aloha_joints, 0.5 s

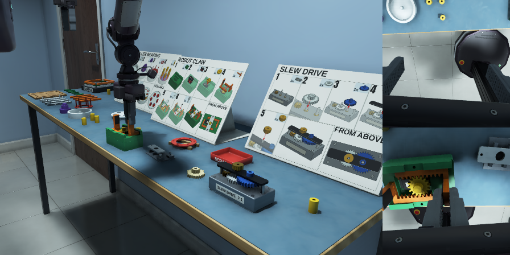R joints 91 2 -116 84 -64 4 -20, 439 32 94, -1 -1 -100, 22 -98 0, 8. L joints 9 129 3 125 -76 38 128, 348 376 383, 0 0 -100, 0 -100 0, 110. Torso joints 806. Base. Camera 82 -943 375, 49 82 -29, 86 -51 0
[0.157, 2.246, 0.047, 2.178, -1.321, 0.664, 2.226, 1.00, 1.591, 0.036, -2.032, 1.466, -1.118, 0.069, -0.350, 0.08, 0.806, 0.000, 0.000, 0.000]

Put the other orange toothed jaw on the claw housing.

[0.157, 2.246, 0.047, 2.178, -1.321, 0.664, 2.226, 1.00, 1.589, 0.033, -2.033, 1.463, -1.118, 0.069, -0.350, 0.21, 0.806, 0.000, 0.000, 0.000]
